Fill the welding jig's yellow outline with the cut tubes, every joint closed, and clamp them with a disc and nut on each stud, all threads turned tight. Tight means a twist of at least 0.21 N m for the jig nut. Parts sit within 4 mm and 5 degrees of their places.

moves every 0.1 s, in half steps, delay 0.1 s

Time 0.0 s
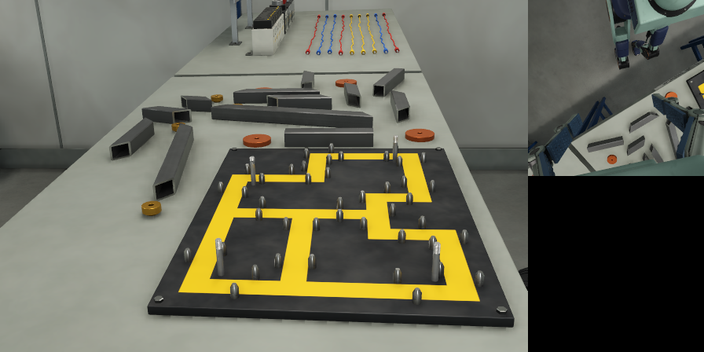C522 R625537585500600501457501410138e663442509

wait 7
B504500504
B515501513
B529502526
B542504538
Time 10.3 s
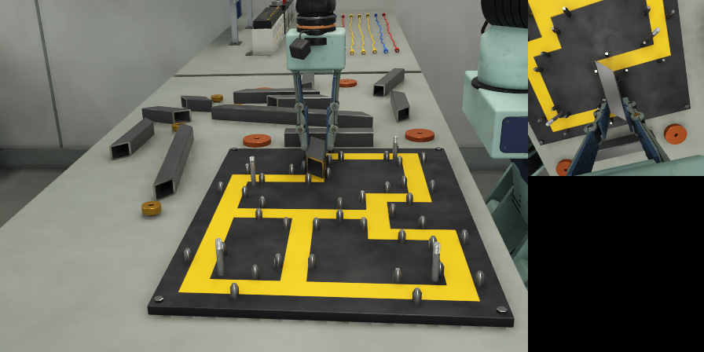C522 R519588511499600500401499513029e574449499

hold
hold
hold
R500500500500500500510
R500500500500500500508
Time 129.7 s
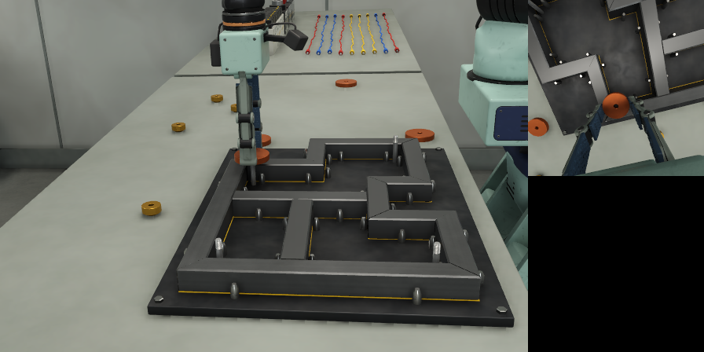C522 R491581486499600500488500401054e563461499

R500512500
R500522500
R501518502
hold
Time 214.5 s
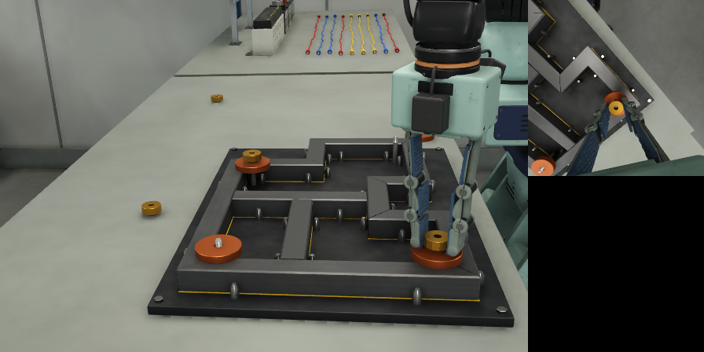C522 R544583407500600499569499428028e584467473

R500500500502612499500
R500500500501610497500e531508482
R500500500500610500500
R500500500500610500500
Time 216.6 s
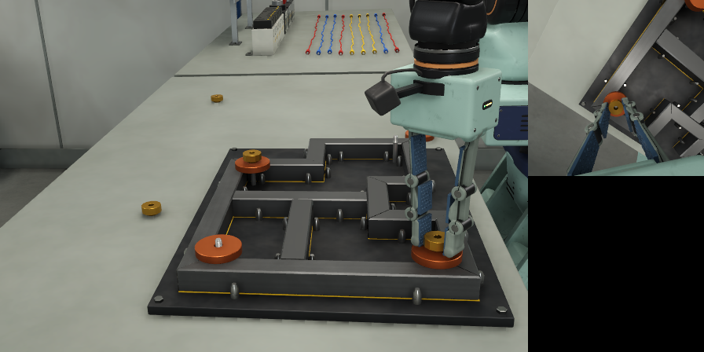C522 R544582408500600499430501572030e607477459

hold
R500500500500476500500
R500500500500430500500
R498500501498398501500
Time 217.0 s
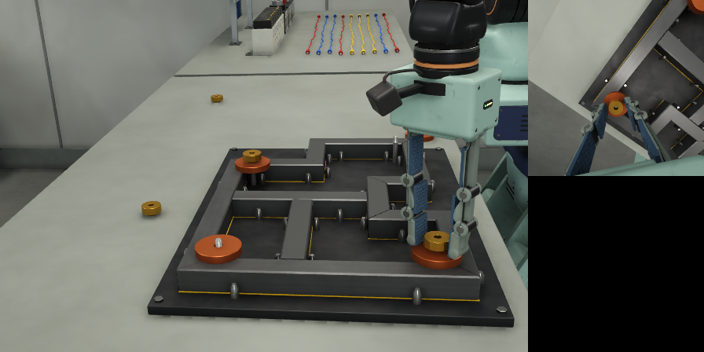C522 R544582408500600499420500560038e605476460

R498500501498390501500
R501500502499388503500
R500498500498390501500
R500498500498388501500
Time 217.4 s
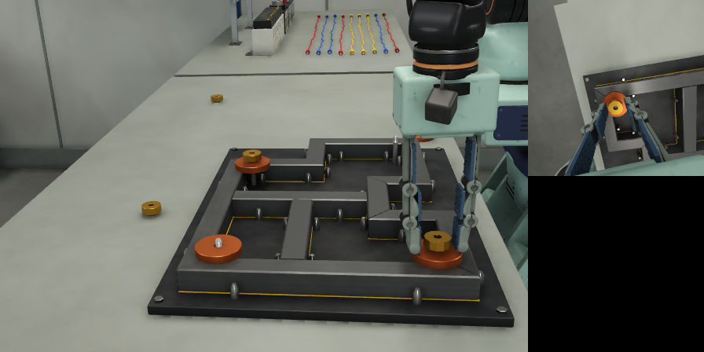C522 R544583408500600499402499481038e598472465

R497500499498390501500e478490513
R502500499498390501500
R502500499501388502500
R499500503501388502500
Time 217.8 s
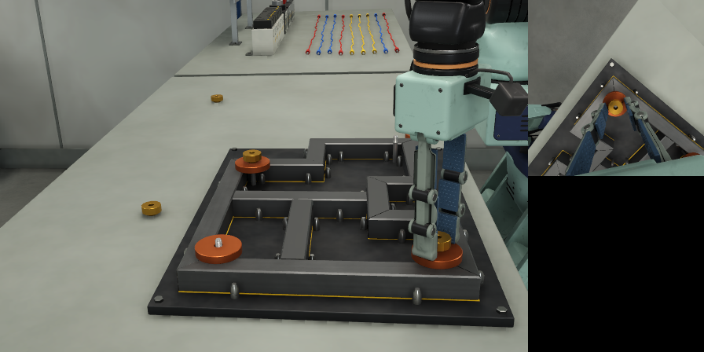C522 R544582408500600499450499414038e593470468

R500500500498390501500
R500500500498388501500
R500500500500388500500
R500500500500388500500
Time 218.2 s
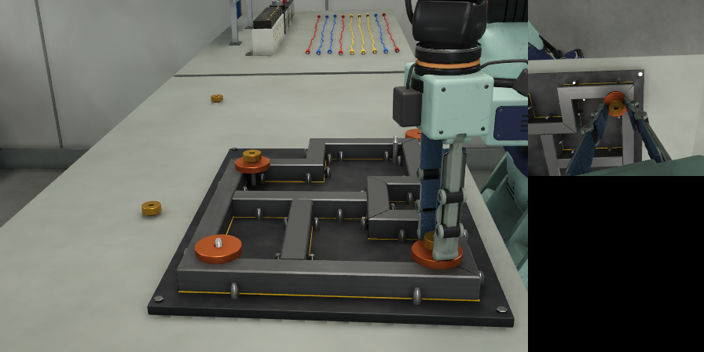C522 R544583408499600499532499405038e587468472

R500498500500388500500
R500500500500390500500
R500500500498390501500e479498511
R500500500498390501500
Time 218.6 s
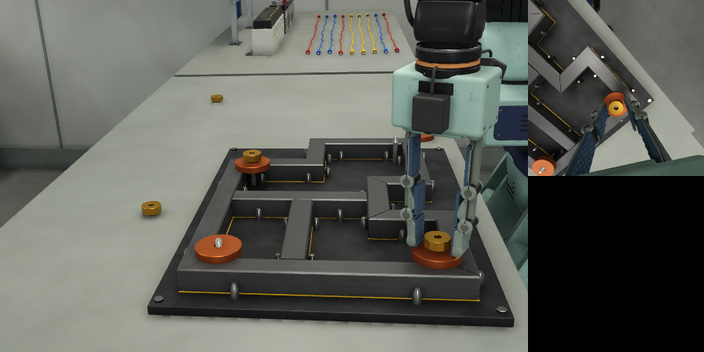C522 R544583407500600499592500461038e581467475

R500500500501388502500
R498500501501388502500
R500500500500390500500
R500500500500390500500
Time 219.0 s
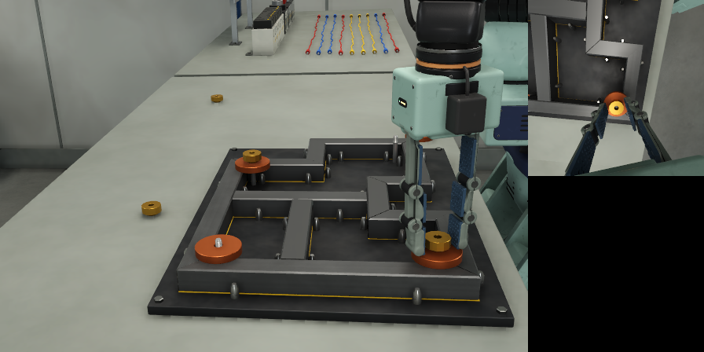C522 R544583407500600499590501544038e575467478

R500502500500388500500
R500500500500388500500
R500500500500388500500
R500500500500388500500
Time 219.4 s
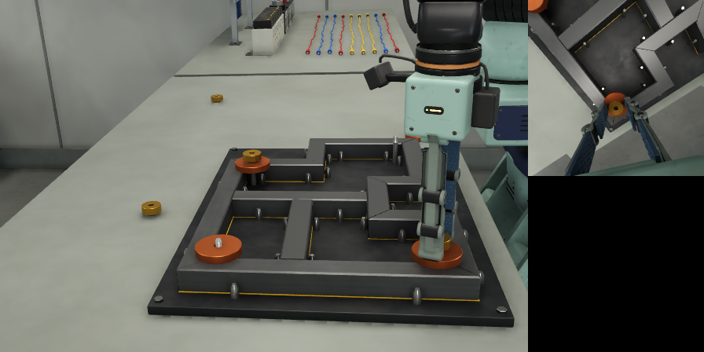C522 R545583407500600499526501597038e568469481

R500500500500390500500e479506511
R500500500498390501500
R500500500499390503500
R500500500501390502500
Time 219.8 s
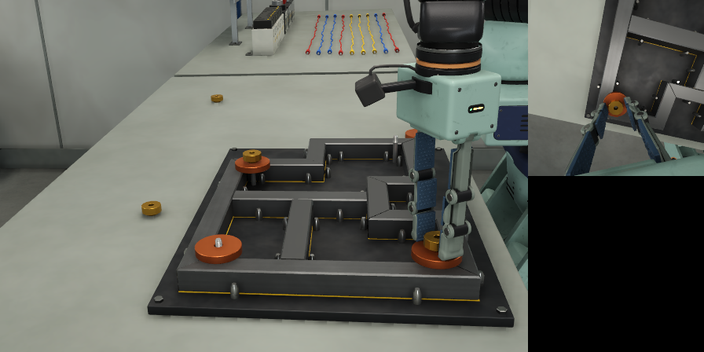C522 R545583407500600499445501583038e563470484

R502500499502388499500
R500500500500416500500
R498500501500460500500
R500500500500490500462
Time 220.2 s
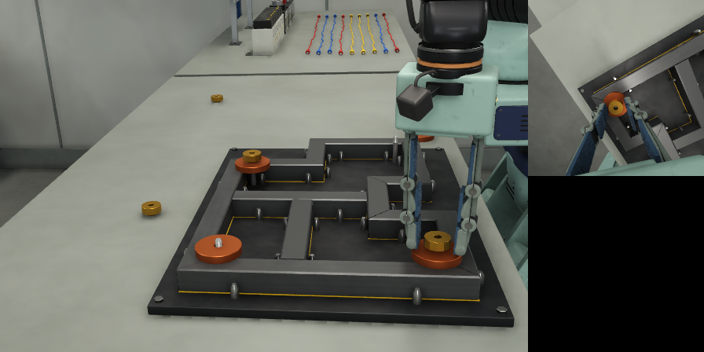C522 R545583407500600499404500528038e558473486

hold
hold
hold
hold
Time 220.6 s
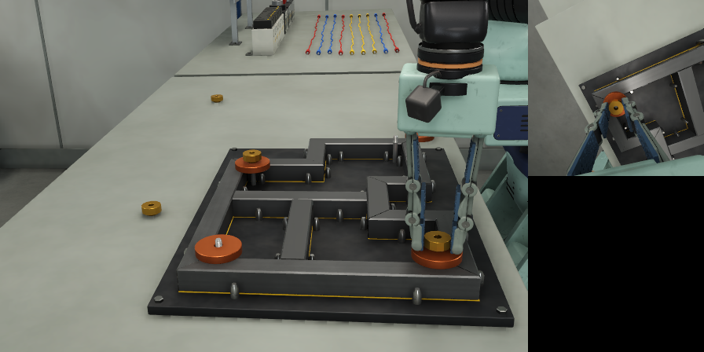C522 R545583407500600499404500527028e558473486

hold
R498500501500526500500
R498500501500572500500
R498500501500602500500
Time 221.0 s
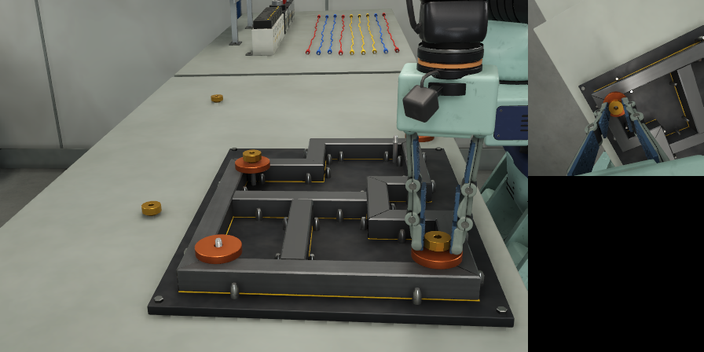C522 R545583407500600499409500542028e559472485

R498500501500610500500
R498500501499612498500
R498500501499614498500
R500500500500614500500
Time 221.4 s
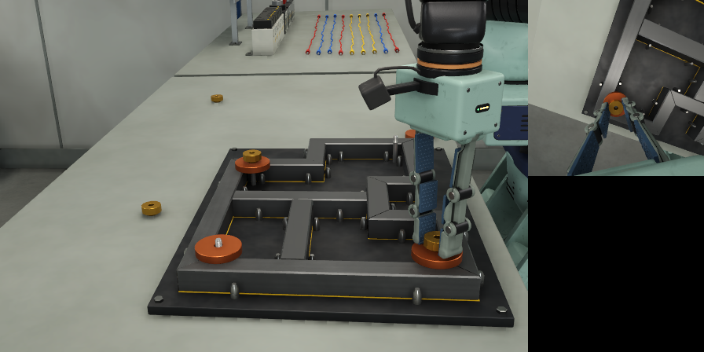C522 R545583407500600499471501596028e565470482

R500500500500612500500
R500500500500612500500
R500500500500614500500
R500500500500614500500
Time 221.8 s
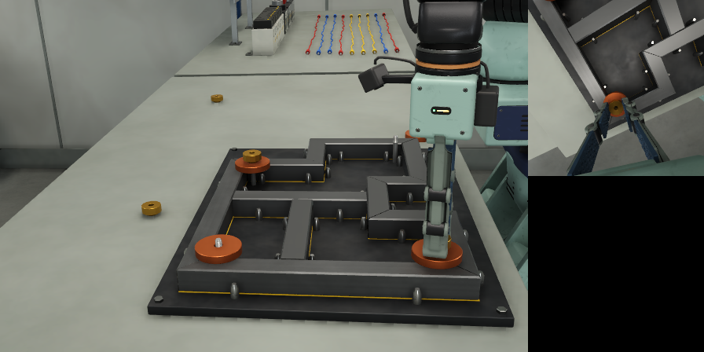C522 R545583407500600499553501585028e571468480

R500500500500612500500
R500500500500610500500
R500500500500614500500e534498483
R500500500501612497500
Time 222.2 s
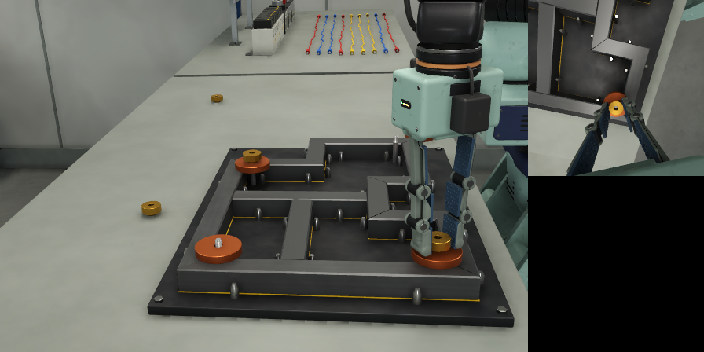C522 R545583407500600499599501515028e578467477

R500500500501614497500
R500500500499612498500
R498500501499612498500
R498500501501614497500e531504482
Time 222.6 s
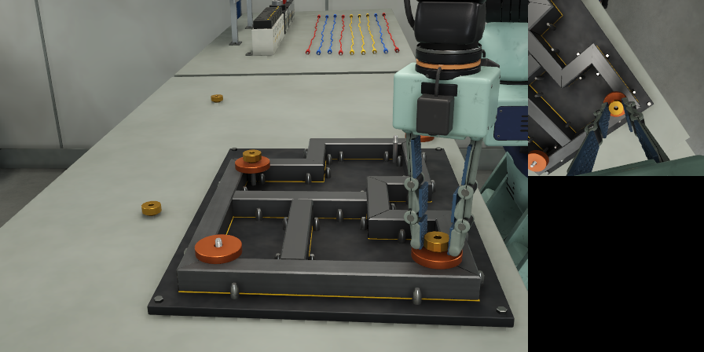C522 R544583407500600499576500435028e583467474

R498500501501614497500
R498500501500614500500
R498500501500610500500
R498500501502612499500
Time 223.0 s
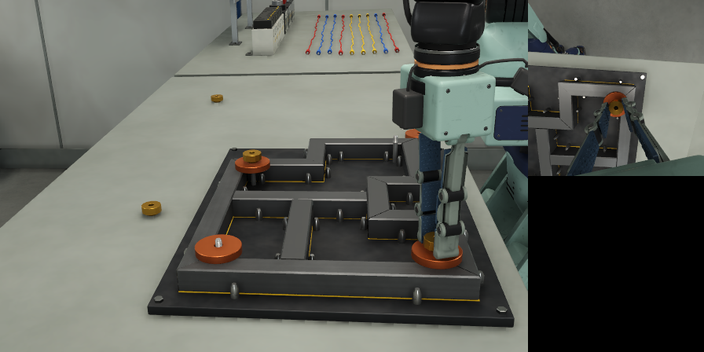C522 R544583408500600499499499400028e590468470

R498500501502614499500
R498500501502614499500
R498500501502614499500
R498500501504614498500e534518479
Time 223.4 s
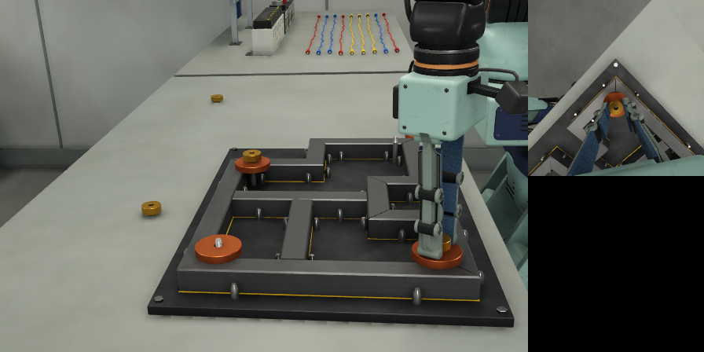C522 R544583408500600498424499435028e595470467

R498500501504614498500
R500500500502616499500
R500500500502616499500
R500500500502590499500
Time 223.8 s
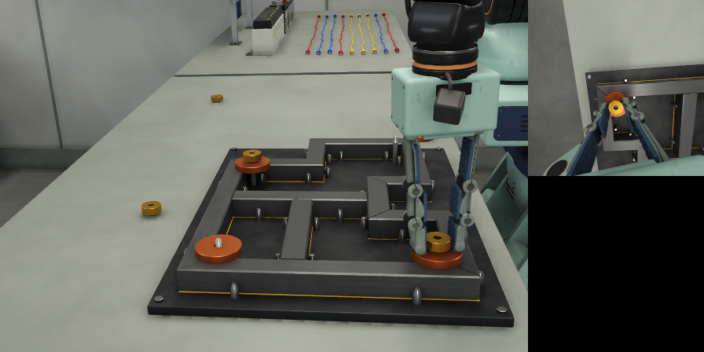C522 R544583408500600499401500516029e602474463

R499500498500542500500
hold
hold
R500500500502500499510
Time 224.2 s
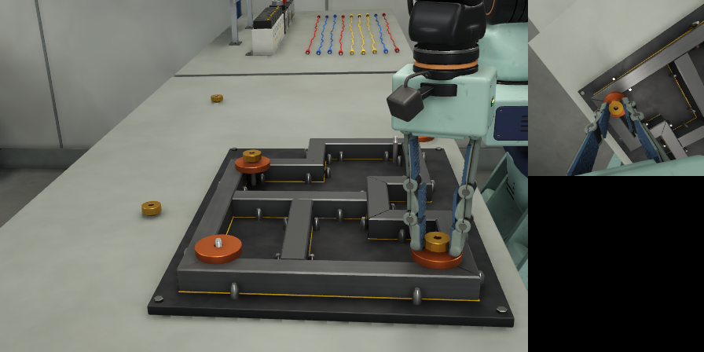C522 R544583408500600498410501544029e603475462

R500500500502500499509
R500500500500500500500
hold
R501496502
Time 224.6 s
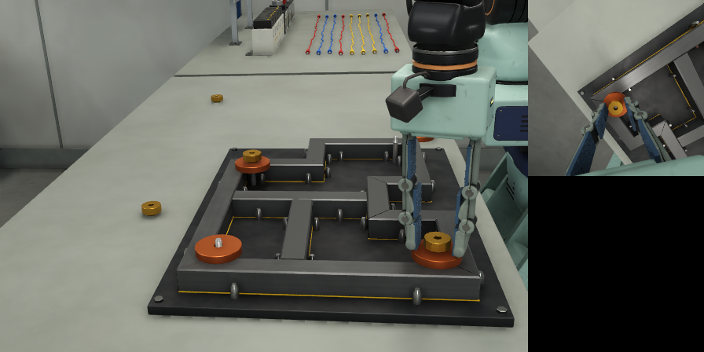C522 R544583408500600499410500544038e603475462

R498474505500498500500
R495454516500494500500
R481462556500482500500
R466480597500470500507
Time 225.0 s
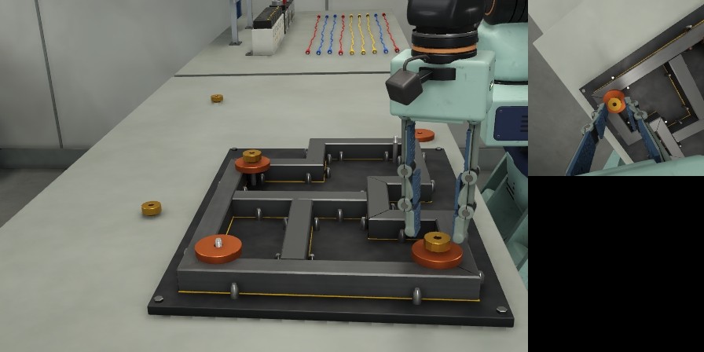C522 R543576411500600499408500540038e602469467

R457492620500464500500e482450554
R457496624500460500500
R457500624501460502500
R454500623501462502500
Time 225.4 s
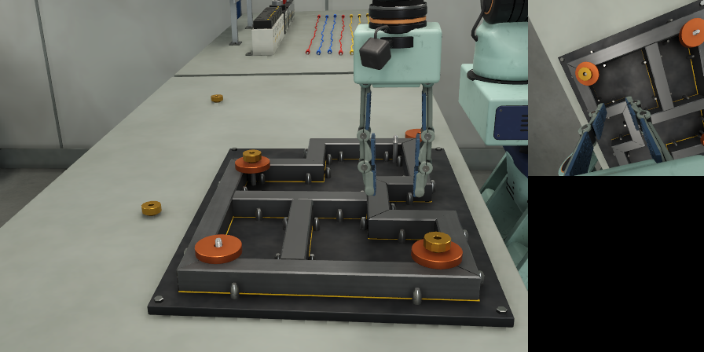C522 R534574437500600498401500513045e597458480

R456500623503460501500
R455500625503460501500
R457500624503460501500
R455500625500460500500
